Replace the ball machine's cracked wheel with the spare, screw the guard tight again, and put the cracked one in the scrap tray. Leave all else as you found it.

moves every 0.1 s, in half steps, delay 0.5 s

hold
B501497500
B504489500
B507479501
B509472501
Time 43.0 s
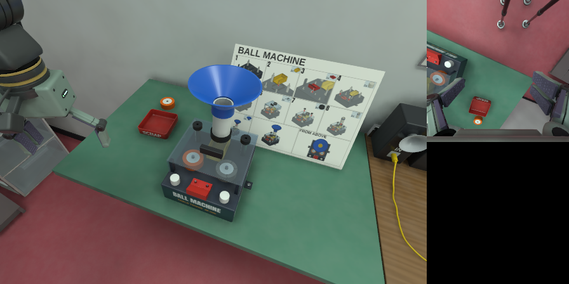C548 R435581321500600500400500492120e350549333

B510471501
B508475500
B505484500
hold
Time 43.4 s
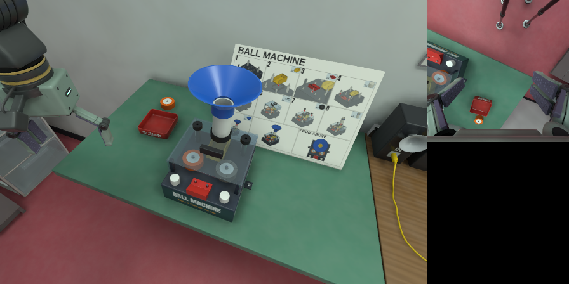C548 R439581322500600500400500491120e355549335

hold
hold
hold
hold
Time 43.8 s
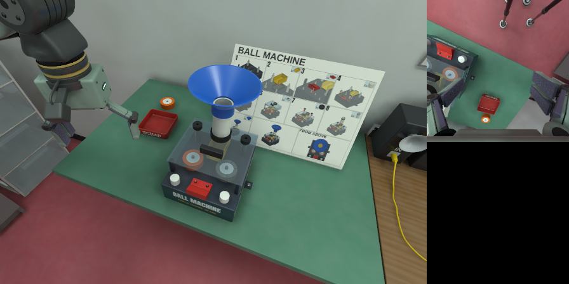C548 R449581327500600500400500491120e363549339

hold
R518500496504506498500
R542502493511514495500
R571504487520526492500
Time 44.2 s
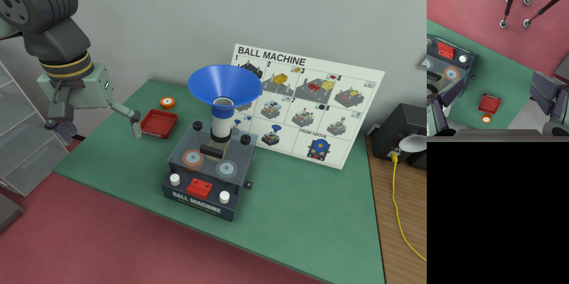C548 R449581327500600500400500491120e365549339

R590506483526534491500e583490522
R604506478531538490500e605496526
R606504480533538492500e614504523
R604502478533536494500e613504514
R597502481531532495500e597492498
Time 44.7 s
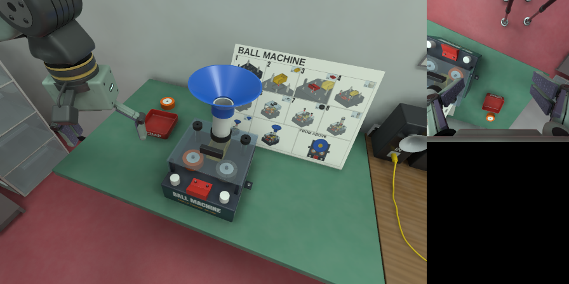C548 R453581326502600503400502496120e368548340

R571502487524524497500e565488492
R543500491516516499500e546502498
R522500496508508499500e531516508
R511500498504504498500e520518510
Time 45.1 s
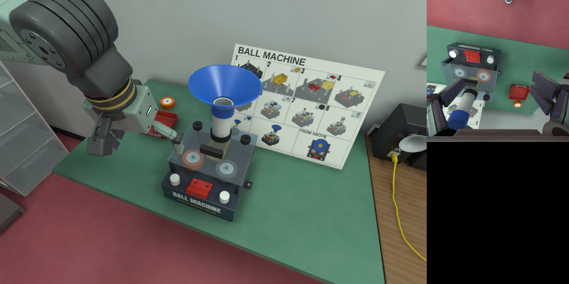C548 R474582322510597523403505524120e389547345

Re508512506
hold
hold
hold
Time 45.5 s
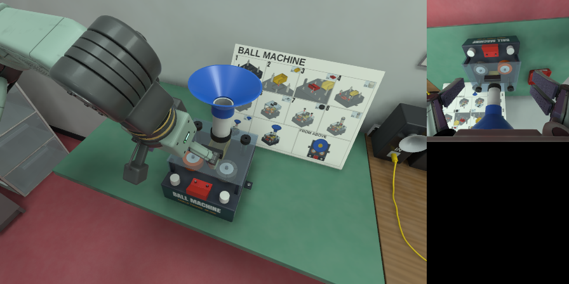C548 R490582319517591537409500541120e405546344

hold
R508504516512500494460
R517508534524500487500
R523512546533500484500
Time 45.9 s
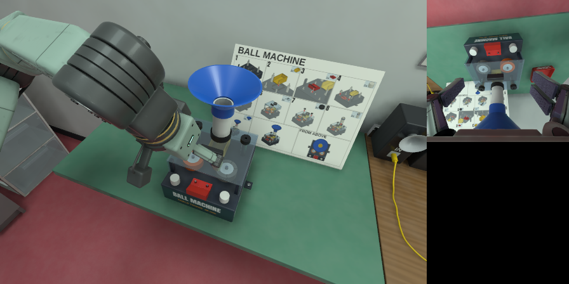C548 R491582319518590538410500543120e408548345

R527514556539500483500e498508506
R527514559541500480500e504526515
R529516560540500479500e500518510
R531516564541500480500e499514509
R534518569541500480500e506532516
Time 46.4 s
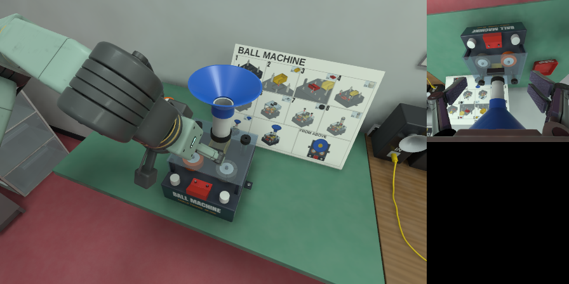C548 R494584324523584549410500543109e407548345

R534524566530500485500e507536517
R529526563521500488500e501526513
R525522555512500494500e499518509
R521522547
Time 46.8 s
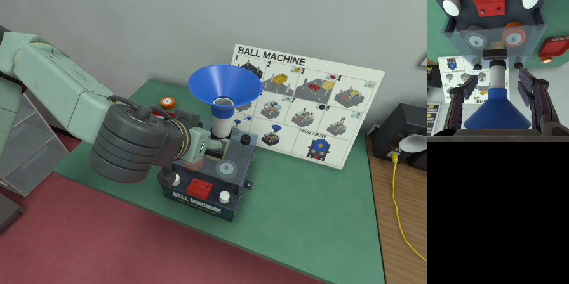C548 R500587337533563571410500543080e407550347

R514516532
R507510517
R504504508
R500502503501500498460
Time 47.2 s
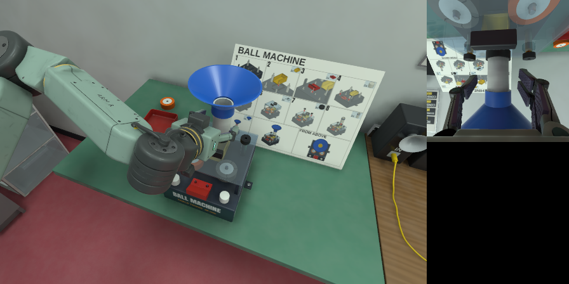C548 R507592350539543581410500543080e408556350

R500500500500500500460
R500500500500500500460
R500500500500500500460
R500500500500500500460
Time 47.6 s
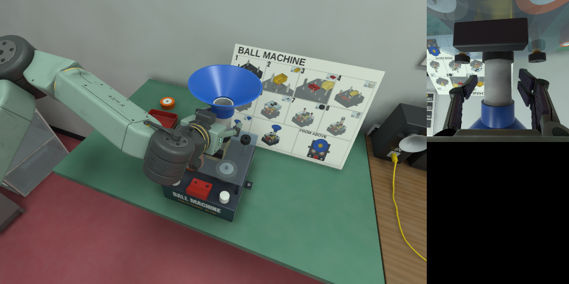C548 R509595356539543582410500543080e408558351

R500500500500500500460
R500500500500500500460
R500500500500500500490
R500500500500500500490
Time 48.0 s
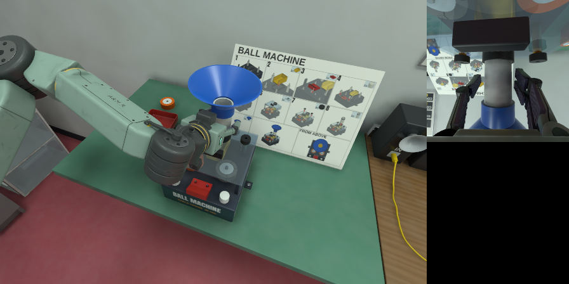C548 R510595356539542582410500543062e408558351

R500500500500500500490
hold
hold
hold
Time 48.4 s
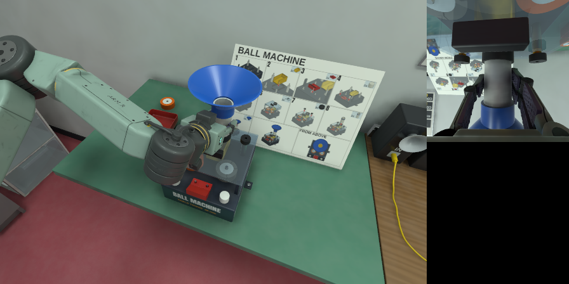C548 R509595356539542582410500543047e408558351

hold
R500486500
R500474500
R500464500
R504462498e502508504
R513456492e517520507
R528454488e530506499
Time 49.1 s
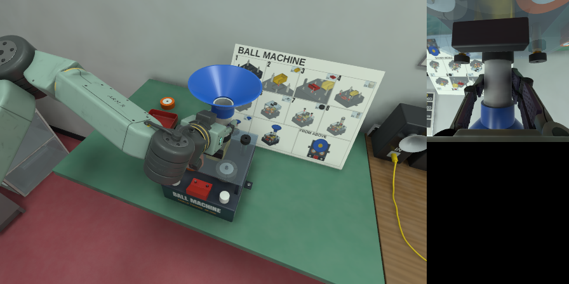C548 R510594356539542582410500543047e408558350

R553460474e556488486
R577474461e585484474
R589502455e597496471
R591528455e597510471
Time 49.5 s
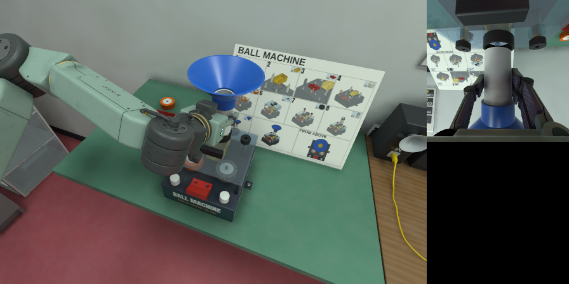C548 R510587356539543582410500543049e407557350

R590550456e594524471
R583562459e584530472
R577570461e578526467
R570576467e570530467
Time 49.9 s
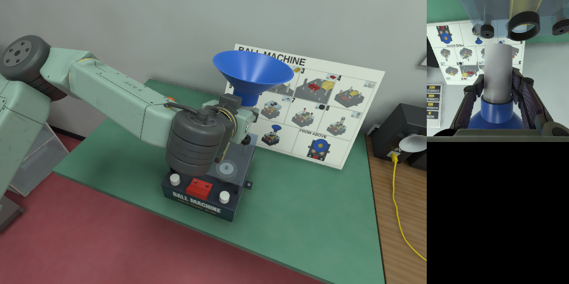C548 R523580350538543582409500542048e420557348

R569582468
R563586471
R555590475
R544590480
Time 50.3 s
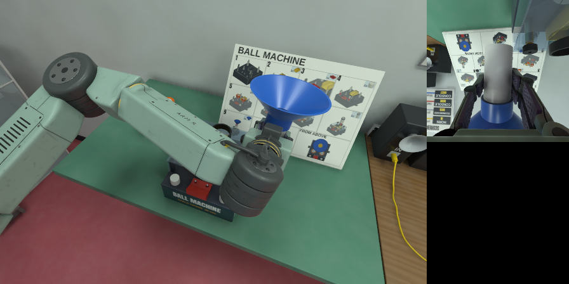C548 R541591341538543582409500542047e440561341

R527578487
R511560495
R501538498e504508498
R500524500e501500498
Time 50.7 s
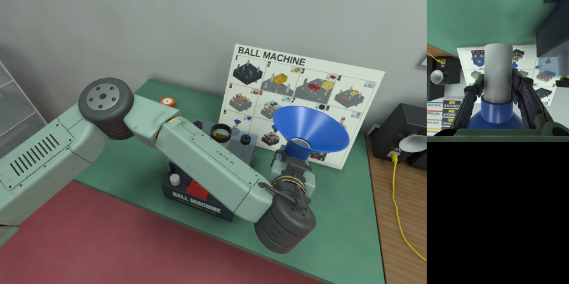C548 R556608335538542582409500542047e455569333

R500520500e499504502
R500520500496502502533e500510503
hold
hold
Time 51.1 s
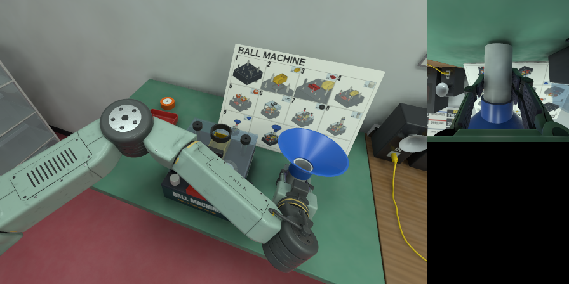C548 R561623333539542582409500542047e462577329

hold
hold
hold
hold
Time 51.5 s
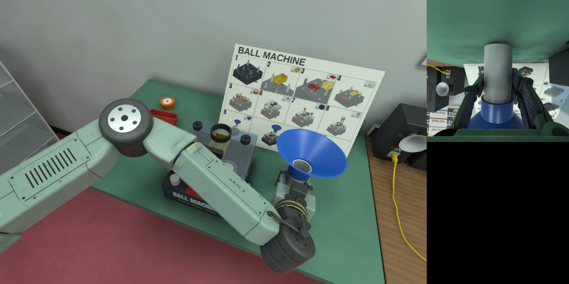C548 R561624332539541582410500543049e463577329

hold
hold
hold
hold
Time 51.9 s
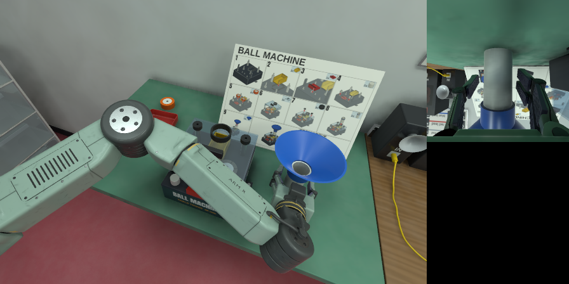C548 R561625332539542582410500543079e463578329

hold
hold
hold
hold
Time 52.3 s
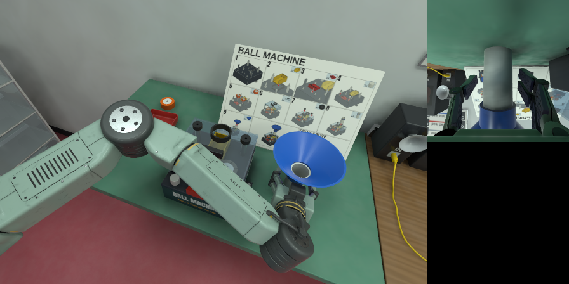C548 R561625332539542582410500543080e463578329

hold
hold
R492494487
R485486472
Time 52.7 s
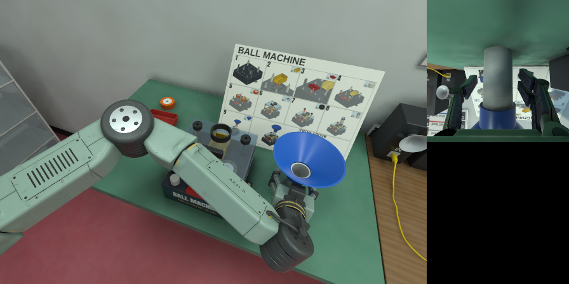C548 R561625332539542582410500543080e463578330

R482478460e505480489
R479474453e507458480
R477474449e505456479
R476472451498500503460e504470483
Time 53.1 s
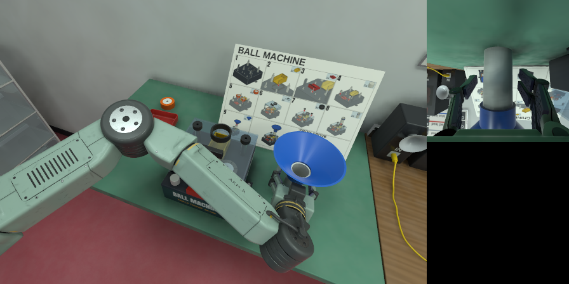C548 R561625332539542582410500543080e463578329

R468466452490502515460e492474497
R457454454481508526460
R445438463476512534461
R435430474470514538500
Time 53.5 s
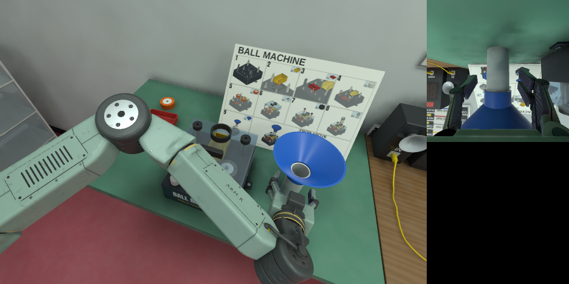C548 R556620323540542581410501544081e463573328

R431426490468516538500
R431426507468518538500e438474539
R435434530467520536500e439488540
R440442550466520534500e434496544
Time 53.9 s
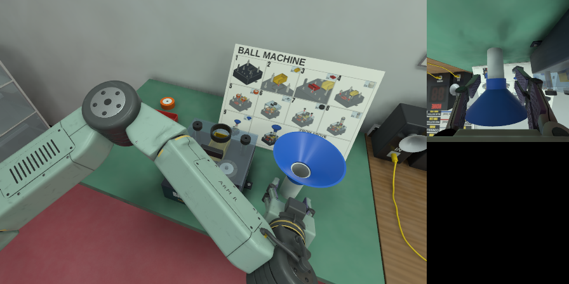C548 R548612313537554576412493548064e461566327

R450456573465522532500e441508541
R466472589466524530500e456520535
R482492598466524527500e477528525
R493502603464524526500e497530515
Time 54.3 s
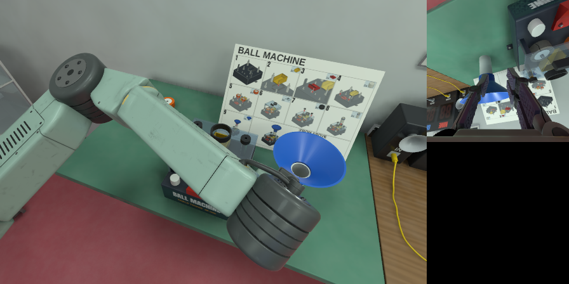C548 R534597312527578556423483561037e449557333

R503510596467524523500e514514500
R510512583470522518500e525500489
R511510560479516512500e529498484
R508506537487508508500
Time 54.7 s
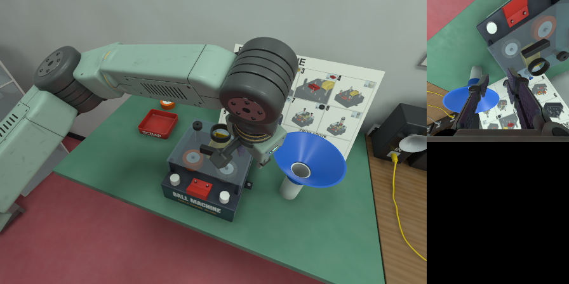C548 R525588327515594530439485577037e437558342

R503502520495504504500
R501502508499502502500
R502500504
R502500501
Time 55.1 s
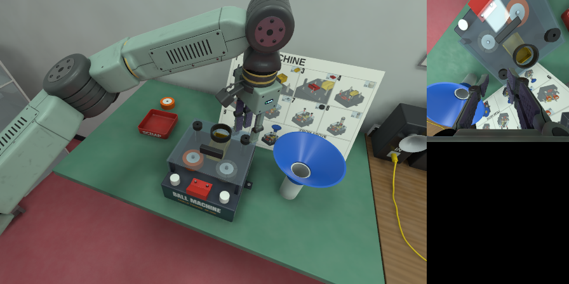C548 R526591348502600503455498589037e440562342

hold
hold
hold
R500516500500516500500
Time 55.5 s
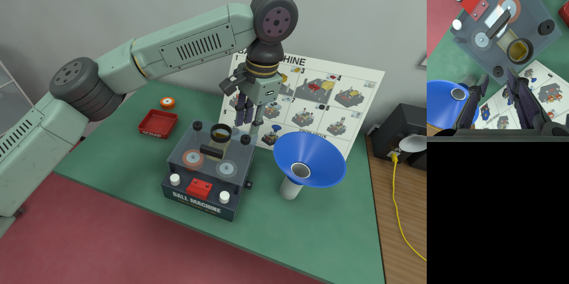C548 R526591350500600499457500590037e442563340

R499534502500530500500
R499546502500528500500
R500546500500518500500
R500536500
R500522500500502500500
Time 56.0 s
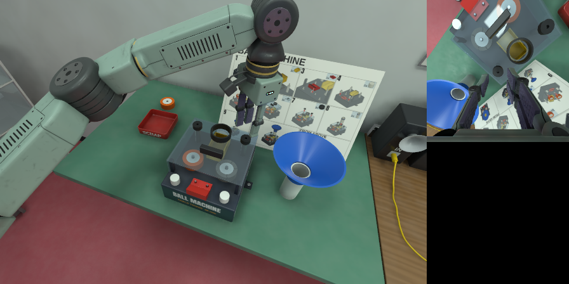C548 R526591350500600500458500591037e442563341

R500510500
hold
R500500500
R500500500500500500464
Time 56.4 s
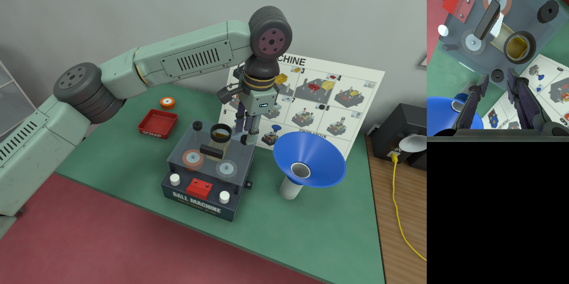C548 R526599350500600500474500597037e441567343

hold
hold
hold
hold
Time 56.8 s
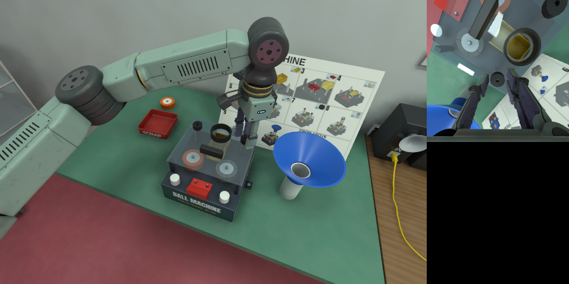C548 R526602350500600500475500597036e440569344

hold
hold
hold
R499500502500450500500
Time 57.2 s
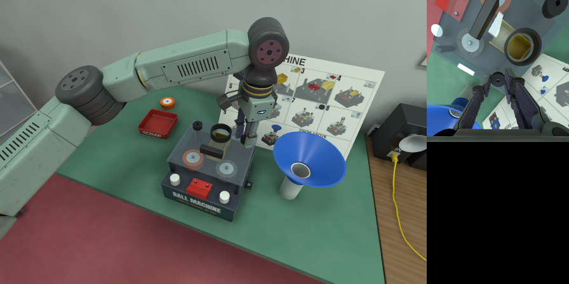C548 R526602350500600500475500597026e440569344

R499500502500402500500
R499500502500382500500
R499500502500380500500
R499500502500378500500
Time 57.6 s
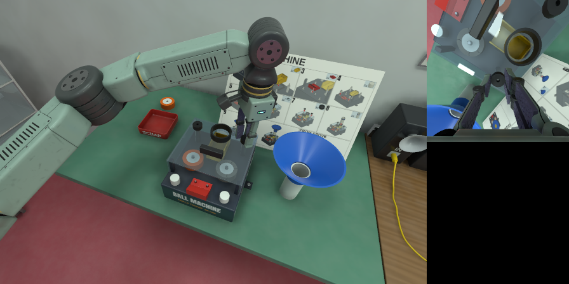C548 R526602350500600500475500597026e440569344

R499500502500382500500
R499500502500380500500
R500500500500382500500
R500500500500382500500
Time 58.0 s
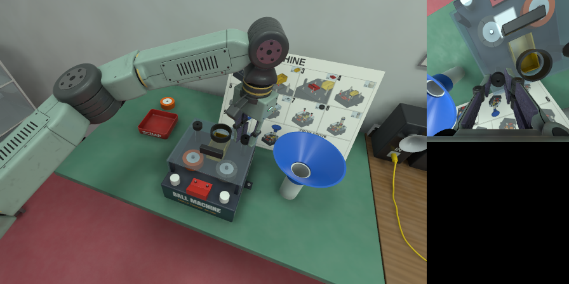C548 R526602350500600500420500560025e440568344

R500500500500382500500
R500500500500382500500
R500500500500380500500
R500500500500380500500
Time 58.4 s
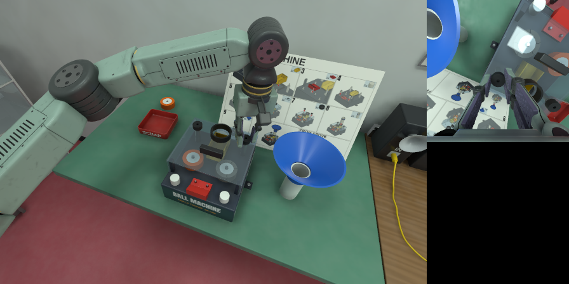C548 R526602350500600500403500476025e439565343

R500500500500380500500
R500500500500382500500e501494498
R502500501500382500500
R502500501500380500500
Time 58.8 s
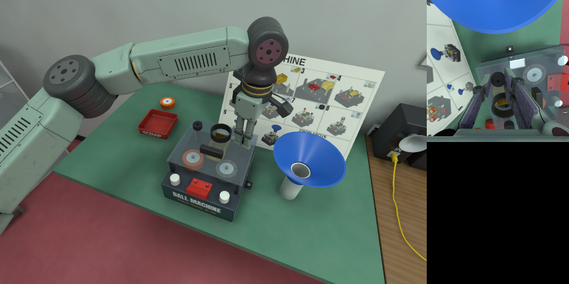C548 R526602350500600500457500410025e438563343

R502500501500380500500
R502500501500380500500
R502500501500380500500
R502500501500380500500
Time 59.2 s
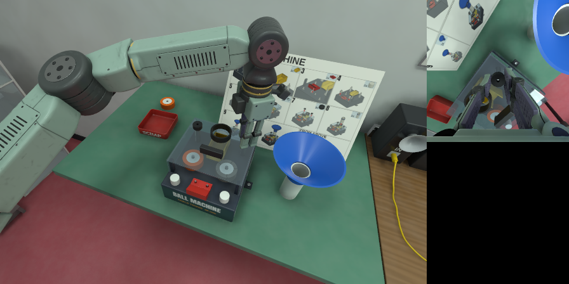C548 R526602350500600500542500409025e438561342

R502500501502382501500
R502500501502378501500e500496497
R500500503500382500500
R500500503500380500500
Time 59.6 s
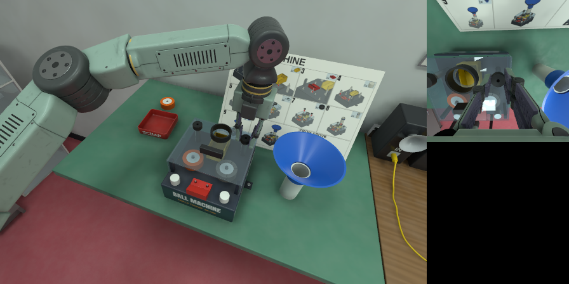C548 R526602350500600500597500475025e438558341

R500500503500388500511
R500500503502430501500
R500500503502472501500
hold
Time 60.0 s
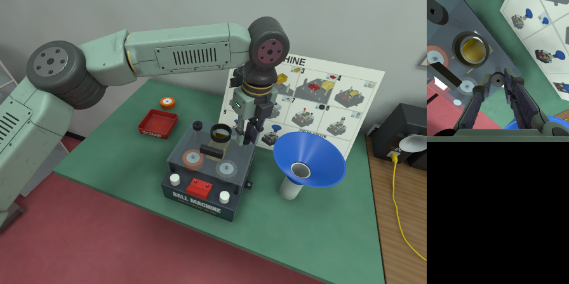C548 R526602350500600500581500558025e437555340

R500500500500508500500
R500500500500550500500
R500502500500592500500
R500502500500614500500
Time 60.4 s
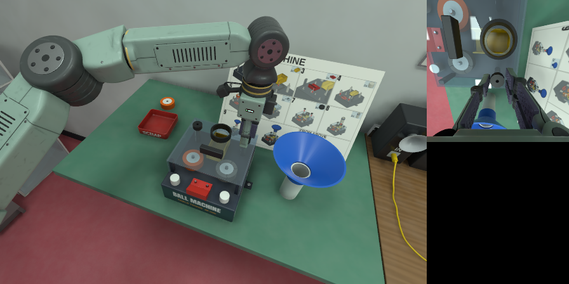C548 R526602351500600500529500596037e437553339

R500500500500618500500
R500500500500616500500
R500500500500616500500
R500500500500616500500
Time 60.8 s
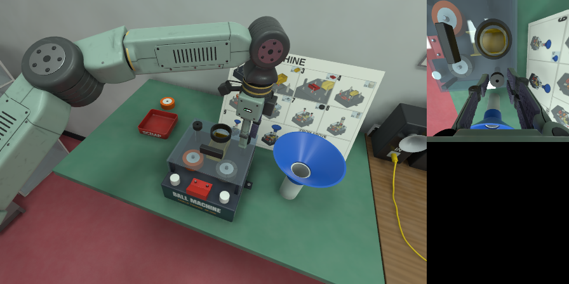C548 R526602351500600500551500586037e437553339

R500500500500614500500
R500500500500618500500
R500500500500618500500
R500500500500616500500
